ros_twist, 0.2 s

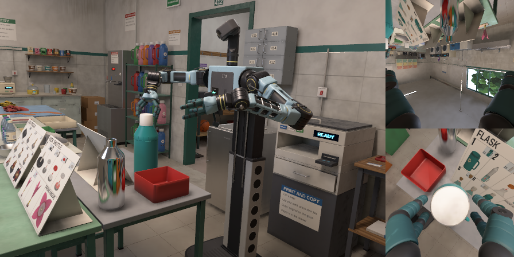R 467 -181 343, 30 29 -91, 70 -72 0, 80, tips 19 -47 131, 19 49 132, -19 49 132, -19 -49 132. L 523 301 437, 75 -61 -24, 63 78 -1, 112, tips 19 94 113, 19 -94 113, -19 -94 113, -19 94 113. Base. Camera 1119 1309 590, -53 -83 -19, -85 53 5

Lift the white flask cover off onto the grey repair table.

right_twist: {linear: {x: -0.001, y: 0.003, z: -0.010}, angular: {x: 0.00, y: 0.00, z: 0.00}}
right_gripper: {position: 0.075}
right_thumb: {thumb_x: 0.000, thumb_y: 0.032, thumb_z: 0.000}
right_index: {index_x: 0.000, index_y: -0.034, index_z: 0.001}
right_middle: {middle_x: 0.000, middle_y: -0.035, middle_z: 0.001}
right_ring: {ring_x: 0.000, ring_y: 0.035, ring_z: 0.001}
left_twist: {linear: {x: 0.000, y: 0.000, z: 0.000}, angular: {x: 0.00, y: 0.00, z: 0.00}}
left_gripper: {position: 0.112}
left_thumb: {thumb_x: 0.000, thumb_y: 0.000, thumb_z: 0.000}
left_index: {index_x: 0.000, index_y: 0.000, index_z: 0.000}
left_middle: {middle_x: 0.000, middle_y: 0.000, middle_z: 0.000}
left_ring: {ring_x: 0.000, ring_y: 0.000, ring_z: 0.000}
cmd_vel: {linear: {x: 0.000, y: 0.000}, angular: {z: 0.00}}
